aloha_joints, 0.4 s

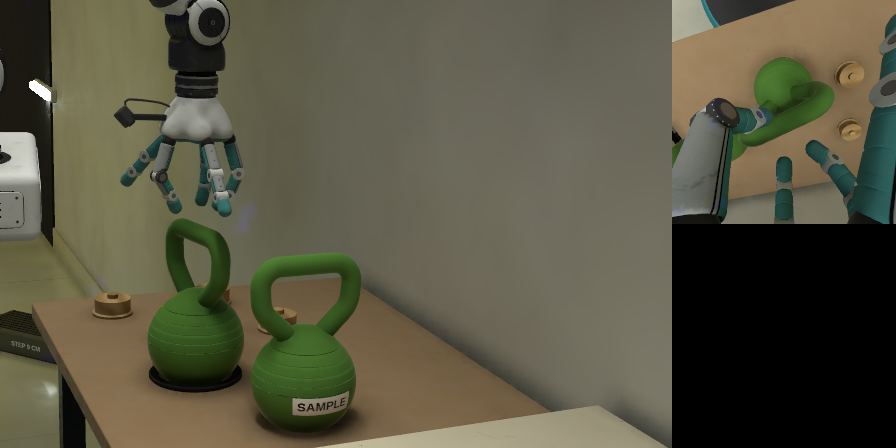R joints -22 4 138 0 39 -7, 380 131 262, 0 0 -100, 87 48 0, 48, tips 0 -32 146, 113 -37 129, 19 26 146, -18 26 146, -112 -36 130. Torso joints 788. Base. Camera 147 -1409 605, 27 94 -23, 96 -27 4
[-0.385, 0.063, 2.400, 0.004, 0.680, -0.123, 0.30, 0.000, -0.032, 0.146, 0.113, -0.037, 0.129, 0.019, 0.026, 0.146, -0.018, 0.026, 0.146, -0.112, -0.036, 0.130, 0.788, 0.000, 0.000, 0.000]

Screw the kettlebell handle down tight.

[-0.378, 0.076, 2.392, 0.001, 0.676, -0.117, 0.31, 0.000, -0.032, 0.146, 0.113, -0.037, 0.129, 0.019, 0.027, 0.146, -0.018, 0.026, 0.146, -0.113, -0.037, 0.128, 0.788, 0.000, 0.000, 0.000]
